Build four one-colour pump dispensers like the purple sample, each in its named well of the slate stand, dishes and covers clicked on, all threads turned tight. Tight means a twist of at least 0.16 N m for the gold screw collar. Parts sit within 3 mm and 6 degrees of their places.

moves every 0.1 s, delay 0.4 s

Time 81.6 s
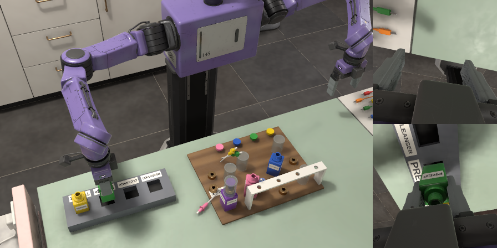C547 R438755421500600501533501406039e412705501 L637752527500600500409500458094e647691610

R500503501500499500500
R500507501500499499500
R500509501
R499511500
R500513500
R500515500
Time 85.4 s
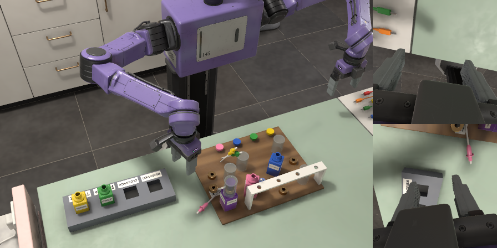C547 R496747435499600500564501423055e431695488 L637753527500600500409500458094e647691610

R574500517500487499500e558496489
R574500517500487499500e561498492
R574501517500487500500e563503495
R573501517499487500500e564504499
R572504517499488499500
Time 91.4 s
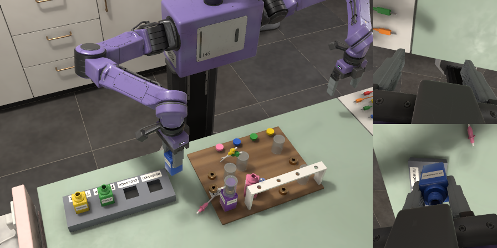C547 R485740434500600500554500416039e425694492 L637752527500600500409500458094e647691610

R464531492500508501500
R479520496
hold
hold
R499501500
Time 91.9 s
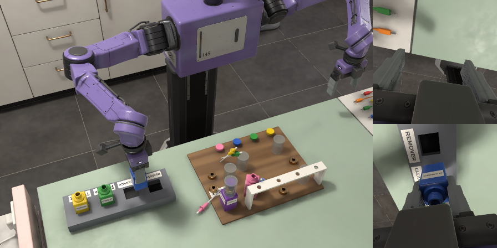C547 R460752428500600500538500407039e414702499 L637752527500600500409500458094e647691610

hold
hold
R500503500500501499500
R500506501
R500509501
R500511501
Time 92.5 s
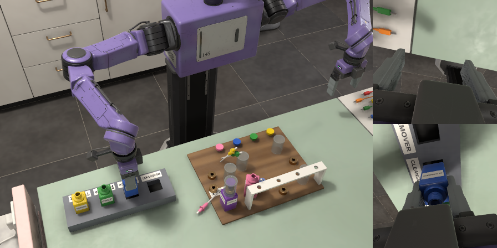C547 R455757427499600500534500406039e413704500 L637752527500600500409500458094e647691610

R500513500
R500515500
R500515500
R500513500
R500509500
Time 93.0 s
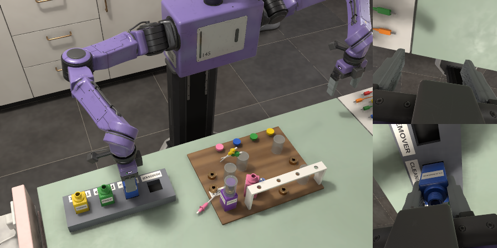C547 R455760428500600500533500406039e413705500 L637752527500600500409500458094e647691610

hold
hold
hold
R500501500500500500513
hold
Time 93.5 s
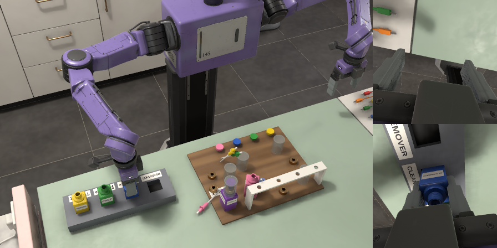C547 R455765427500600500533500406039e413706500 L637752527500600500409500458094e647691610

hold
hold
hold
hold
R500488500
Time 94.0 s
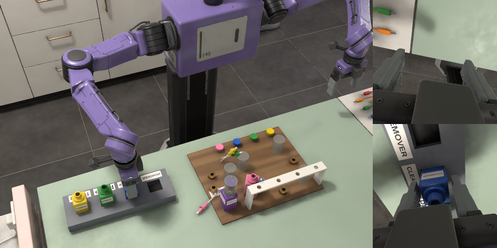C547 R455766427500600500533500406052e413706500 L637753527500600500409500458094e647691610

R501475501
R507461503499502499500
R516454507499504499500e501494500
R532455513499509498500e504492497
R546461518499512497500e506489496
R557469522499515496500
R563476525498516495470
R566483527498517494500
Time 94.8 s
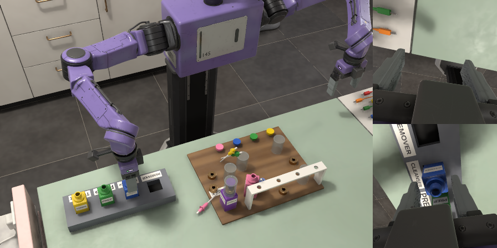C547 R456756428501600499532499405052e412704500 L637752527500600500409500458094e647691610

R568488528499518494500
R568493528499518493500
R569497527500518493500e521484486
R570499527499518493500e524484485
R570500528500518493500e528483484
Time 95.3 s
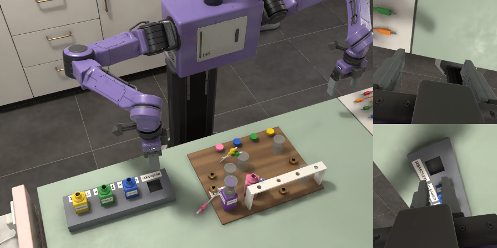C547 R477744436505600496514495401022e416699498 L637753527500600500409500458094e647691610

R570501528500518493500e531482484
R570502528500518492500e534481485
R568505527500517492500e537483485
R565507526500516493500e538484486
R554509521500513494500
